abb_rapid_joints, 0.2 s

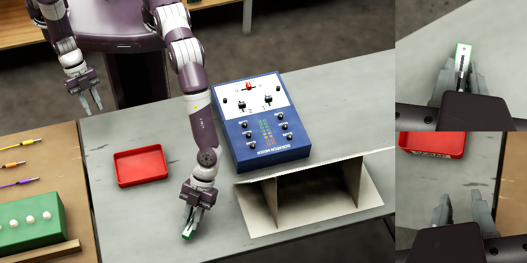R joints -31 16 34 131 -7 -33 0, 343 -1 151, 42 33 -85, 62 -79 0, 29. L joints 22 80 -8 69 -115 -25 81, 661 344 55, 55 -19 -82, -34 -94 0, 21. Torso joints 820. Base. Camera 1356 502 1492, -58 -10 -81, -12 99 -4
T_ROB_R: MoveAbsJ [-31.2,16.2,33.5,131.3,-6.6,-33.4,-0.5], vmax, fine, tool0;
T_ROB_R: g_MoveTo 28.9;
T_ROB_L: MoveAbsJ [22.4,80.1,-8.4,69.2,-114.8,-25.2,80.5], vmax, fine, tool0;
T_ROB_L: g_MoveTo 20.7;
Set_torso [819.9];
Set_base [0.0,0.0,0.0];

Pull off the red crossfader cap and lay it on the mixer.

T_ROB_R: MoveAbsJ [-31.2,16.2,33.5,131.3,-6.5,-33.4,-0.5], vmax, fine, tool0;
T_ROB_L: MoveAbsJ [22.0,67.3,-1.8,85.5,-95.0,-23.4,57.4], vmax, fine, tool0;
T_ROB_L: g_MoveTo 0.0;
